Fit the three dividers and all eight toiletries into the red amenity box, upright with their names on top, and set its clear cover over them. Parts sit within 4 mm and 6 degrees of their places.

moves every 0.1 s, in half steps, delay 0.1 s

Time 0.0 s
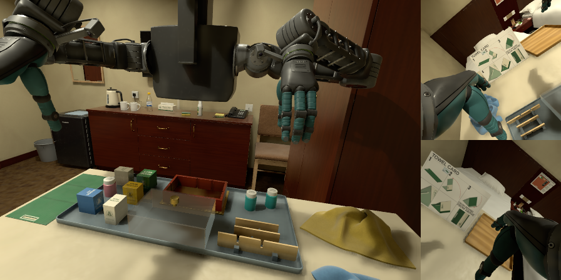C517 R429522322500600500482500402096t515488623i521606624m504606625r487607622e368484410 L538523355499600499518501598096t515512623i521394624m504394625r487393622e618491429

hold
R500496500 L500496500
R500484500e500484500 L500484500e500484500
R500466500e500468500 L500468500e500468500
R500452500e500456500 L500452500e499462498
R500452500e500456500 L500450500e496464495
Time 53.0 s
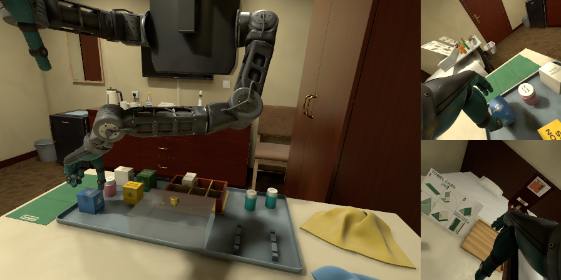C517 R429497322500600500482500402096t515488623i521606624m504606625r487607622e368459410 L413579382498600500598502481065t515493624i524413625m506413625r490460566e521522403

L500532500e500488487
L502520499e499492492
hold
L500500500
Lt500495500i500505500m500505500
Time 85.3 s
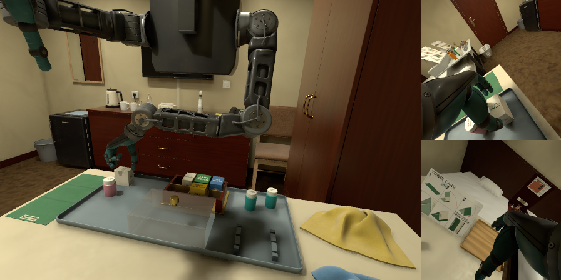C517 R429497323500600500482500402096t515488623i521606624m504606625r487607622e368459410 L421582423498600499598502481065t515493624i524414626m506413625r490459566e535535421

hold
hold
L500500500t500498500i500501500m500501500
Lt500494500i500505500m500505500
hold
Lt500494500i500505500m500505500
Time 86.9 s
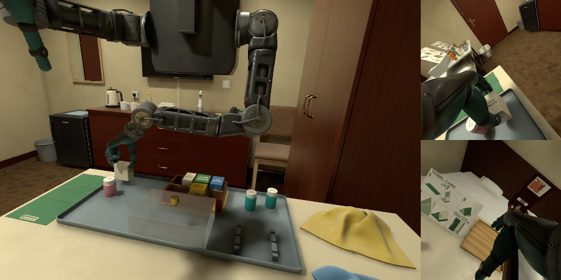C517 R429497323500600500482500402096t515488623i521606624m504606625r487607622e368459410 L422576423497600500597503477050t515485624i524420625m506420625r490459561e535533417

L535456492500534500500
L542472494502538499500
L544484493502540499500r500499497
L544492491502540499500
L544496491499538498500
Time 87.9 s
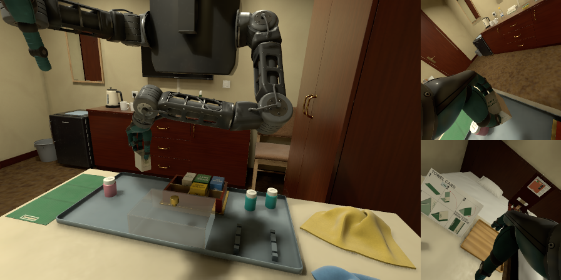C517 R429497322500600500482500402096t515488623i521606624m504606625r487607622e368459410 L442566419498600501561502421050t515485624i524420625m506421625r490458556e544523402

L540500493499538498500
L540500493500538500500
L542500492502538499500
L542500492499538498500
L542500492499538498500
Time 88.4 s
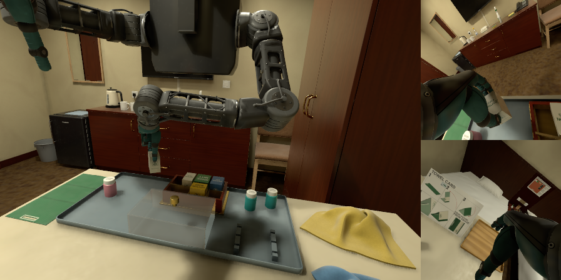C517 R429497323500600500482500402096t515488623i521606624m504606625r487607622e368459410 L453566417499600501530502405050t515485624i524420625m506421625r490458556e546520398

L544500491500540500500
L547502490500538500500
L550504491500538500500
L554508492501538497500
L548516492501532497500
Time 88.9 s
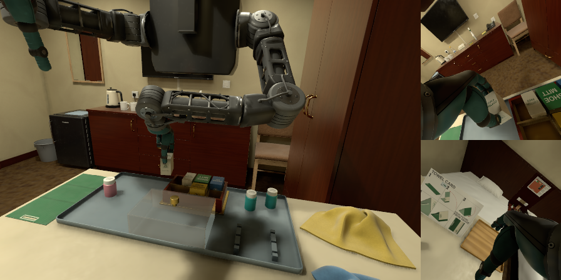C517 R429497322500600500482500402096t515488623i521606624m504606625r487607622e368459410 L466567415499600501495501400050t515485624i524420625m506421625r490458556e549516394

L540526493500522500500
L524524496500512500500
L510512499
hold
hold
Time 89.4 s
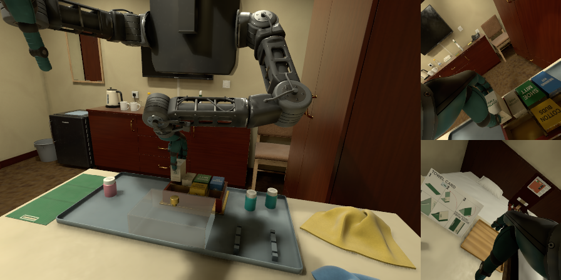C517 R429497322500600500482500402096t515488623i521606624m504606625r487607622e368459410 L473571413500600502481502402050t515485624i524420625m506421625r490458556e552516395

hold
L504502499
L508502497498502501500
L508506497
L504508499
L501510502
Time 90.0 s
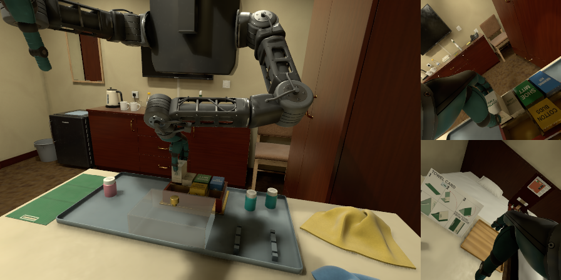C517 R429497322500600500482500402096t515488623i521606624m504606625r487607622e368459410 L474572413499600501480501402050t515485624i524420625m506421625r490458556e553516395

L501512502
L500512500
L500512500
L500510500
L500510500
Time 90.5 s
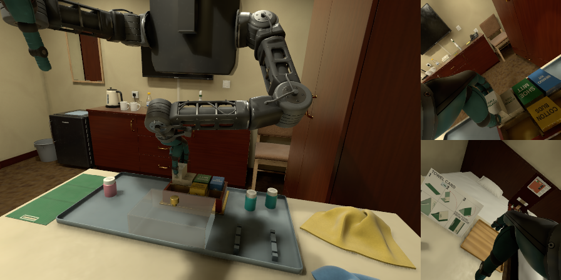C517 R429497322500600500482500402096t515488623i521606624m504606625r487607622e368459410 L474575413500600501480501402050t515485624i524420625m506421625r490458556e553517395

L499512498
L499512498
L500512500
L501510502t500482497r500499500
L501510502
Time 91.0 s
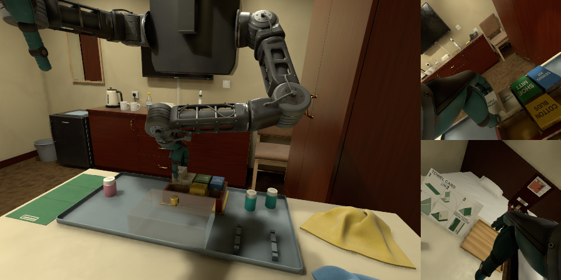C517 R429497322500600500482500402096t515488623i521606624m504606625r487607622e368459410 L474579413500600501480501402050t515485624i524420625m506421625r490457556e552517396

L500512500
L500512500
L500512500
L500512500
L500512500
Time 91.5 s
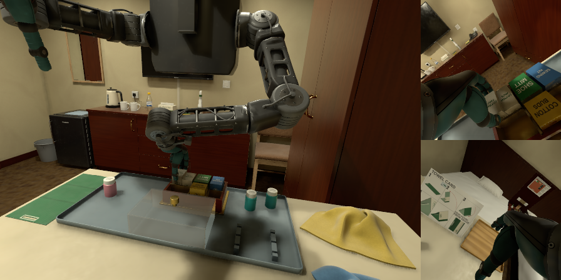C517 R429497322500600500482500402096t515488623i521606624m504606625r487607622e368459410 L474582413500600501480501402050t515485624i524420625m506420625r490457556e552518397

L500512500
L500512500
L500508500
hold
L500500500
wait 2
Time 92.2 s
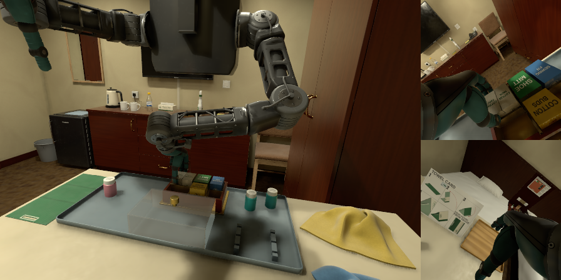C517 R429497322500600500482500402096t515488623i521606624m504606625r487607622e368459410 L474583413499600501480501402053t515487624i524419625m507419625r490457556e552519397

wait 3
Lt501489499i500505500m500505499
Lt500498500i500501500m500501500
Lt500502500i500498500m500498500
Lt500504500i500496500m500496500
hold
hold
Lr500502504
Lt500501500r500501505
L500492500r500501505
L500472500r500501505
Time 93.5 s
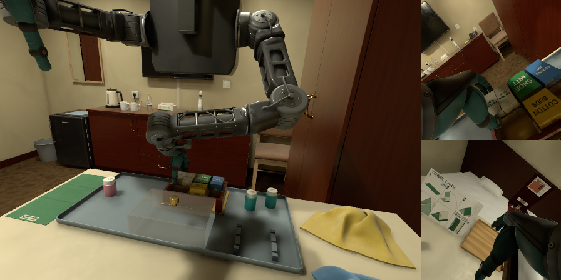C517 R429497322500600500482500402096t515488623i521606624m504606625r487607622e368459410 L474583413500600501480501402059t515490624i524416625m507416625r490458560e552519397

L500454500r500501505
L500450500r500501504
L500460500
L499480498
L500494500500502500500
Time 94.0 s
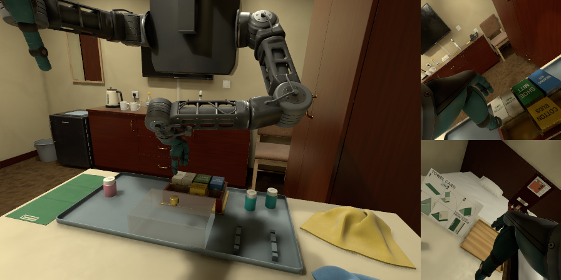C517 R429497322500600500482500402096t515488623i521606624m504606625r487607622e368459410 L474573413499600501480500402060t515490624i524416625m507416625r490459566e553516395

hold
hold
hold
Lt500504501i498495501m499509498
Lt500511501i495487501m498526485
Lt500518499i494483499m499535467
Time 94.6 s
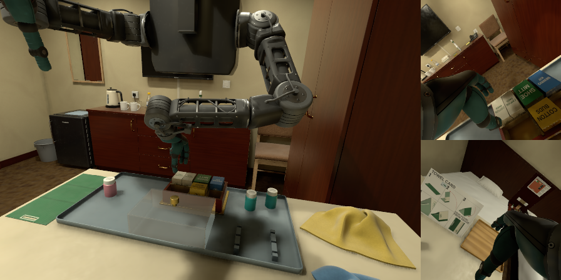C517 R429497322500600500482500402096t515488623i521606624m504606625r487607622e368459410 L474573413499600501480500402061t515493625i523413626m506421624r490459566e553516395

Lt501517498i494485497m501530455
Li496491498m501515470
hold
Lt500502500m500501494
Li499500500
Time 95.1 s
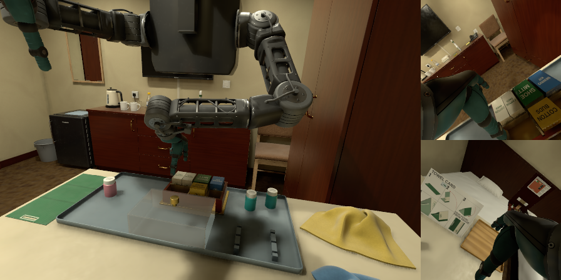C517 R429497322500600500482500402096t515488623i521606624m504606625r487607622e368459410 L474573413499600501480501402071t516512623i516394624m506457579r490459566e553516395

hold
hold
hold
L500486500t500488502i500510502
L501472497t500486502i500511502
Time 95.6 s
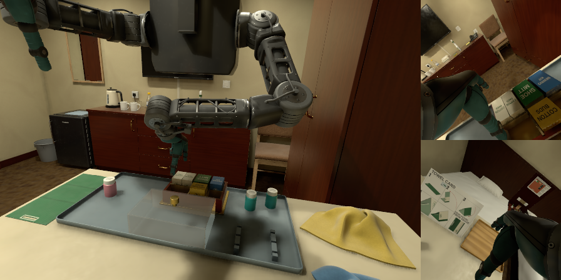C517 R429497323500600500482500402096t515488623i521606624m504606625r487607622e368459410 L474572413499600501479501402069t515511623i515397624m506457575r490459566e553516395

L509472495500498500500t500486501i500515501
L521482493500494500500i500511500
L542492486500488500500i500510500
L560498479500480500500i500511500
L576500474500474500500t500499498i500511500
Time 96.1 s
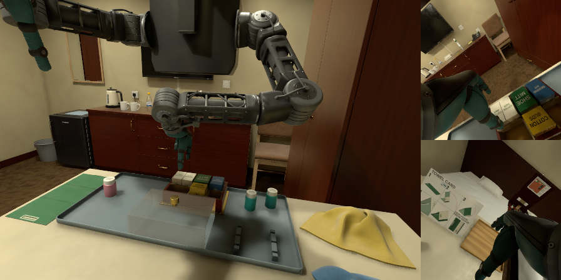C517 R429497322500600500482500402096t515488623i521606624m504606625r487607622e368459410 L482568410499600500488500401044t515496625i515417626m506457575r490459566e563513395

L579500473500470500500t500492499i500510499
L578502473502468499500t500489500i500505500
L576502474502468499500t500489500i500503500m500499499
L573500473500468500500t499500500i500501500
L571500473500468500500t500497500i501507499m500500499r500500499
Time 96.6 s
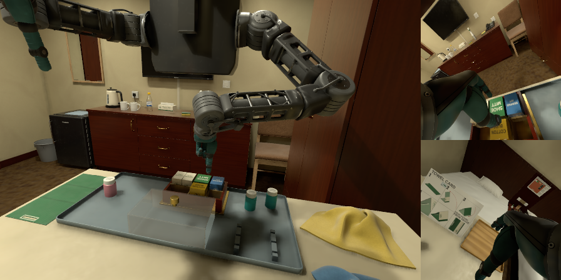C517 R429497322500600500482500402096t515488623i521606624m504606625r487607622e368459410 L502568403499600501517501401029t515485625i515426625m506456574r490459566e586506404

L571502473500468500500t500497500i500501500r500501500
L572502475500470500500t500495500m500500501
L578500473500470500500t500499500r500500501
L579500473500470500500t500494499i500506499m500500499r500500499
L576502474500474500500t500499500i500501500m500499500r500500501
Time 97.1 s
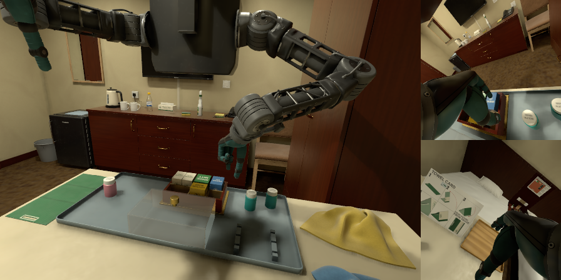C517 R429497322500600500482500402096t515488623i521606624m504606625r487607622e368459410 L522568396499600500544501410025t515482624i515428625m506457574r490460566e603495414

L562506478500480500500t500493499i500505499m500500499r500500499
L543522485500488500500t500500501i500496500m500500501r500500501
L526538491
L511544496502498499500t500502500e494508496
L502538499
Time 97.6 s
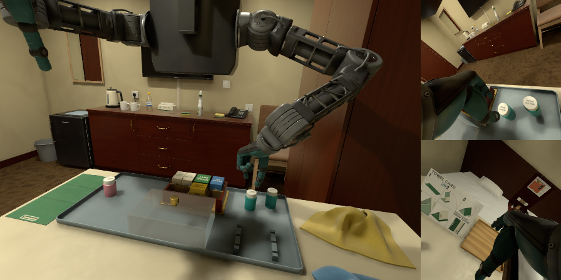C517 R429497323500600500482500402096t515488623i521606624m504606625r487607622e368459410 L533575392498600501553501415023t515479625i516427625m506457574r490460566e607491418

L499522498
hold
hold
hold
L501514502
L499528503498500501500
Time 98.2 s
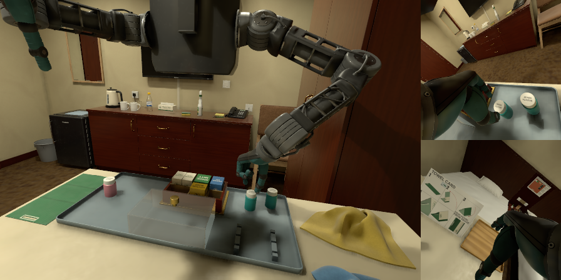C517 R429497322500600500482500402096t515488623i521606624m504606625r487607622e368459410 L532578392499600501553501415023t515479624i516426625m506457574r490460566e606492417

L499534503
L501530502
L500518500
hold
hold
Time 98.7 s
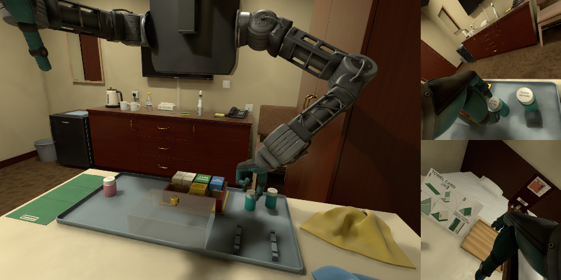C517 R429497322500600500482500402096t515488623i521606624m504606625r487607622e368459410 L532584392498600500553501415023t515479624i516426625m506457574r490460566e605495417

Lt500495500i500503500
hold
Lt500495500i500503500
Lt500496500i500503500
Li499503500
Lt499497500i499503500
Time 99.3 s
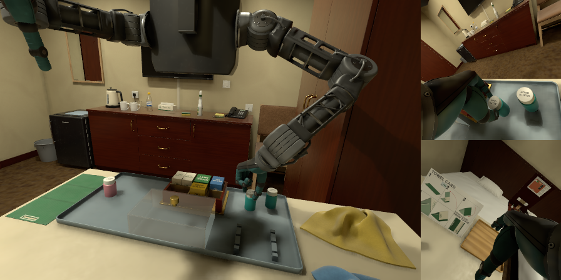C517 R429497322500600500482500402096t515488623i521606624m504606625r487607622e368459410 L532584392498600500553501415016t515474624i516430625m506457574r490460566e605495417

Lt500501500i500503500
Li500504500
Lt501496499r500500499
Lt501490498i501505499m500500497r500500497
L500496500
